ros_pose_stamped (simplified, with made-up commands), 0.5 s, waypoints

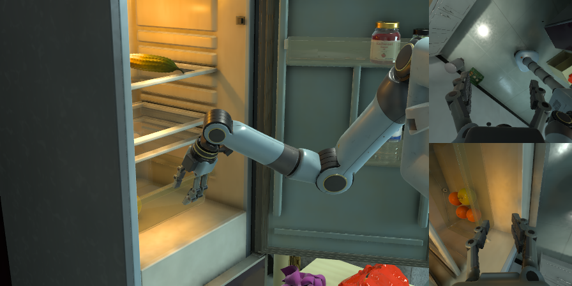R 539 -450 153, 35 -36 -86, -57 65 -50, 46. L 355 586 619, 0 0 -100, 0 -100 0, 104. Camera 595 880 700, -10 -95 -30, -99 10 0
right_pose: {position: {x: 0.5394, y: -0.4505, z: 0.1534}, orientation: {x: -0.341, y: 0.903, z: -0.240, w: 0.105}}
right_gripper: {position: 0.0458}
left_pose: {position: {x: 0.3545, y: 0.5856, z: 0.6188}, orientation: {x: 1.000, y: 0.000, z: 0.000, w: 0.001}}
left_gripper: {position: 0.1040}

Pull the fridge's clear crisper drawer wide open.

right_pose: {position: {x: 0.6089, y: -0.5343, z: 0.1246}, orientation: {x: -0.365, y: 0.887, z: -0.260, w: 0.110}}
left_pose: {position: {x: 0.3547, y: 0.5858, z: 0.6187}, orientation: {x: 1.000, y: 0.000, z: 0.000, w: 0.000}}
